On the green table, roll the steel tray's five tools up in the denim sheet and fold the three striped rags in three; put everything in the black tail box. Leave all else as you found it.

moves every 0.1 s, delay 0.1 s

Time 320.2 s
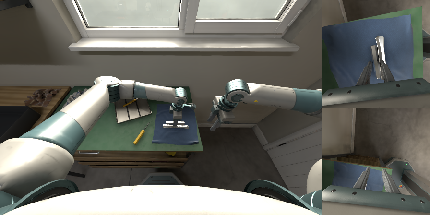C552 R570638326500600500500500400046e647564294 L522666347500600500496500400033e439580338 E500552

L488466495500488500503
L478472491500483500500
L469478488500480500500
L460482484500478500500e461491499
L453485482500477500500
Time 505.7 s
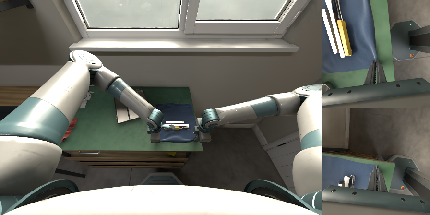C552 R554671317500600500500500400002e631569313 L491671316500600500499500400005e425557342 E500552

R500490503495501499500 L499490503495499500500
R499482506492500500500 L499482507491499501500
R499475508489500500500 L499476509489500500500
R499473510487500500500 L499473511487500500500
R499474513486500500500 L499474514486500500500
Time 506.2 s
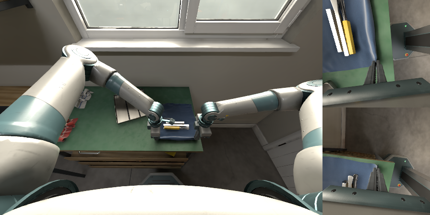C552 R554666319500600491500491400002e631565313 L490666318499600490500490400005e423552341 E500552

R499476516486500500500 L500475517486500500495
R499478518486500500500 L500477519486500500500
R499481519486500500500 L500481520486500500500
R499485520486500500500e483494515 L500485520486500500500
R499489521486500500500e479498517 L500490521486500499500
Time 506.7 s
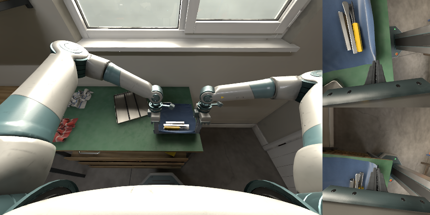C552 R554657326500596471500471404002e628559317 L490657326499596471500471404002e418548341 E500552

R499493522486500500500e478502517 L500493522486500499500
R499495522486500500500e475506518 L499495522486500500500
R499497522486500500500 L499497523486500500500
R499499522486500500500 L500500523486500500500
R499503523487500500500 L500504523486500500500
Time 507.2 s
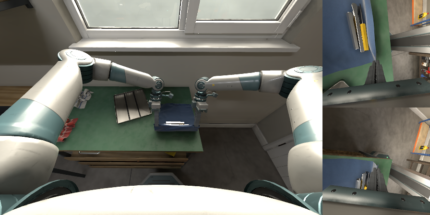C552 R554655335500588452500452412002e619559323 L490654335500588452500452412002e419555340 E500552

R499510523487500500500 L500511523486500500500
R500517522487500500500 L500518523487500500500e537536500
R500520519488500500500 L500522521488500500500
R500519515489500500500 L500521517490500500500
R499515511492500500500 L500517511492500500500
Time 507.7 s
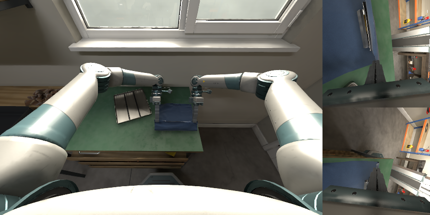C552 R554660344499577436500436423002e606567330 L491660345500577436500436423002e430568340 E500552

R499511507494500499500 L499512506494500500500
hold
hold
hold
R500500499500500500500
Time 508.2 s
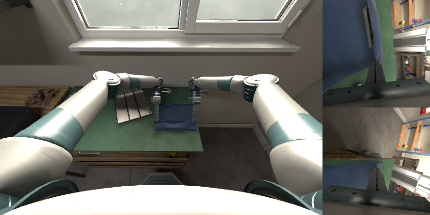C552 R554664347500572431500431428002e598574332 L491664348500572431500431428002e438576339 E500552

hold
hold
hold
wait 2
R499499499500500500524 L500499499500500500524
hold
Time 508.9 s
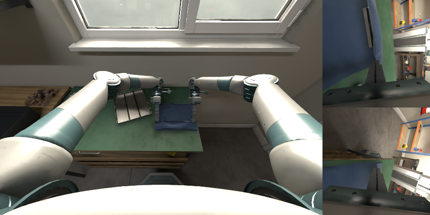C552 R554664347500572431500431428002e598574332 L491664348500572431500431428002e438576339 E500552

hold
hold
hold
R500498498
hold
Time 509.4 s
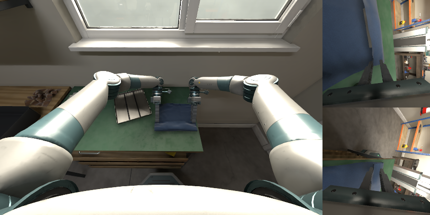C552 R554664347500572431500431428026e598574332 L491664348500572431500431428026e439576339 E500552

hold
R499499499
R499499499
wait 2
R500496508501500500500 L499496507501500500500
R500493518503500500500 L499493516503500500500
R499489528507499500500 L499489525507500500500
